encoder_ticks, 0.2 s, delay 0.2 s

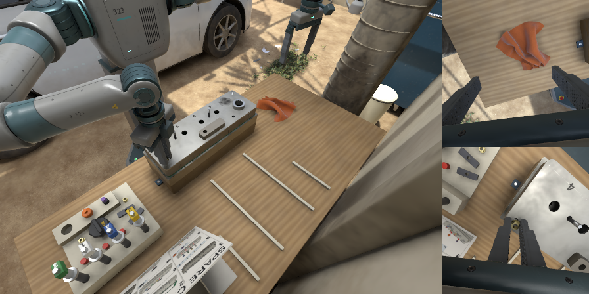R joints 85 45 -81 114 89 -97 -139, 550 -223 962, 0 0 -100, -46 89 0, 15. L joints 101 68 -90 105 97 -99 27, 544 447 1040, 0 0 -100, -18 -98 0, 128. Torso joints 692. Base. Camera 918 -356 1482, -43 43 -79, 70 72 1
3019,2564,1124,3348,3061,950,466,15,3200,2822,1024,3246,3148,924,2359,128,692,0,0,2048

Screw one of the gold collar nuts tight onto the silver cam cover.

3007,2564,1119,3350,3046,959,467,0,3200,2822,1024,3246,3148,924,2358,128,692,0,0,2048
